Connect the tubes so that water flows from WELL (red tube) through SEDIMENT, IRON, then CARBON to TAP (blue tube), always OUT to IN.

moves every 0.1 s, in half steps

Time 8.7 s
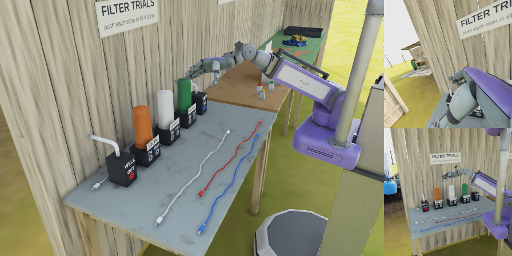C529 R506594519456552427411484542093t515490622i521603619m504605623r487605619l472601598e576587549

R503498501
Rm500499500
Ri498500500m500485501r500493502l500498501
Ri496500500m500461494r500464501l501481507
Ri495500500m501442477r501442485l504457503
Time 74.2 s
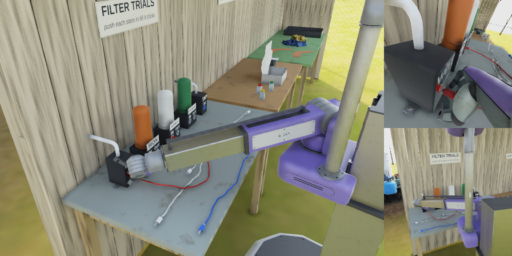C529 R434701500459590517538500592010t517526604i517570605m506534582r492530574l482531566e472654471

Rm500501503r500501503l500501504
Ri500499500m500501503
Rl500501502
R508498498502500504500l500501502
R521500496502502508500m500501502
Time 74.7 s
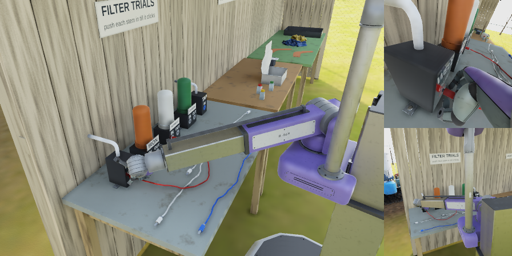C529 R435701500458589517538500592010t517527604i517569605m506536586r492531578l482532570e473654470

R529502494504502512500
R529500492504504512500
R521500494
R513500498502502504500
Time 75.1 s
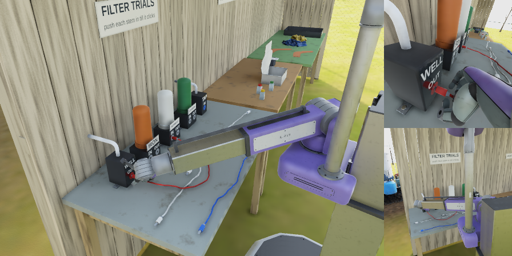C529 R439702499453586520540501592010t517527604i517569605m506536587r492531578l482532570e479656468

hold
hold
Rt500501500i500498499m500500499
Rt501505499i501495498m500499497r500499498l501500499
Rt500503500i500497500m500500499r499500500l500500501
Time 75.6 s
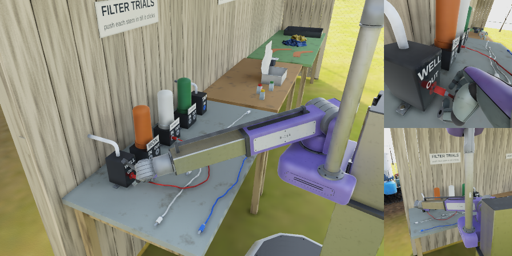C529 R440702499452586520540500592008t517528604i518567605m506536586r492531578l482532570e479656468

Rt500504500i500496500m500500501
Ri501496500
Rt500502500i501495499
Rt500502500i501495499r501500500
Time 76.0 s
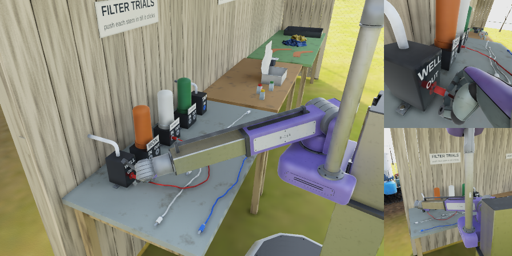C529 R440702499453586520540500592001t517532604i519562604m506536587r491531578l481532571e479656468

Rt500503500i500495499
Rt500503500i500496499
Rt500503500i500496499r500500499
Rt500501500i501496499
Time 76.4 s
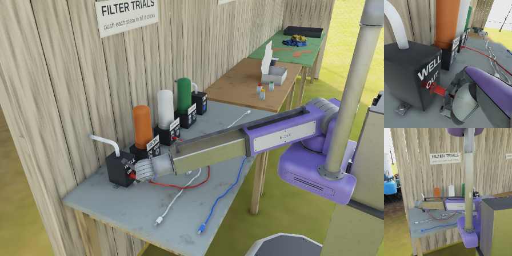C529 R440702499453586520540500592000t517535604i519557603m506536587r492531579l482532571e479656468

Rt500498500i500498500
Rt502513493i503488492m500500498r500499497l501500498
Rt504525483i505480482m500498496r500499496l502499496
Rt505531475i507476473m500498496r500499496
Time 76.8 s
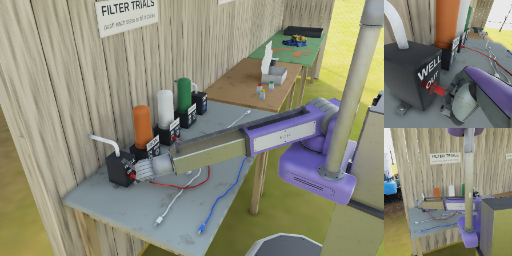C529 R440702499453586520540500592000t517536604i520554602m507535585r492531576l482532569e479656468

Rt505531474i507476474m500498496r500499496l502499496
Rm500498496r500499496l502500496
Rt506530473m500498496r500499496l501499496
Rm500499496r500499496l501499496
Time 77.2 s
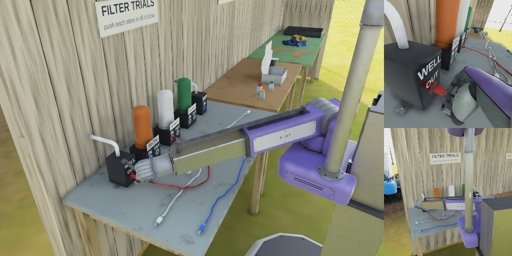C529 R440702498453586520540500592000t517538604i520554603m507533580r492530572l483531563e480656468

Rm500499496r500499496l501499496
R501498502m500499496r500499496
R499498503m500499496r500499496
R495498503500504500500m500499496r500499496l500501499
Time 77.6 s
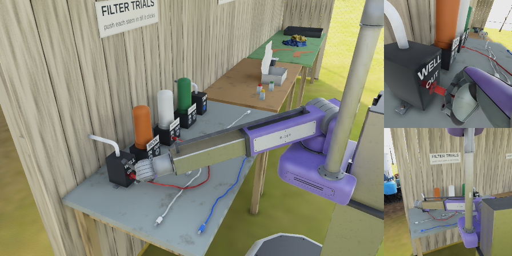C529 R440702498453586520540500592000t517538604i520554603m507532575r492528568l484529559e479656468

R488500504500506500500
R482500505500506500500m500500497r500500497l500501499
R477500507501506502500
R474502511
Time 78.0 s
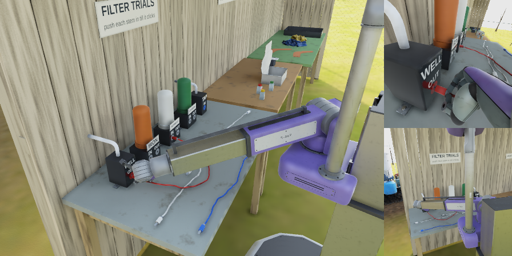C529 R439702498453585523544500590000t516539604i519555602m507532572r492528566l483531557e477657467

R472502512500504500500m500501498r500501497l500501499
R471504510499504498500
R470502511500504500500
R471504513
